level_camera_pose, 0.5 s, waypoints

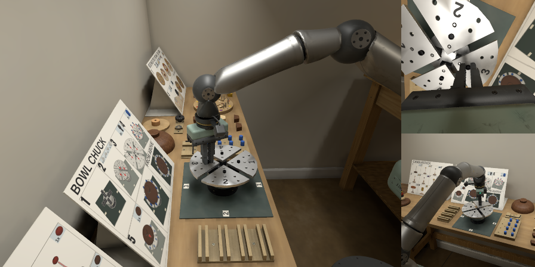R 11 449 625, 0 100 0, -91 0 -41, 9. Base. Camera 556, -1 50 87, 100 2 0
R503612406500600500409500459009 B500500500

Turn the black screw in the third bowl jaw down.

R503612406500600500422500562000
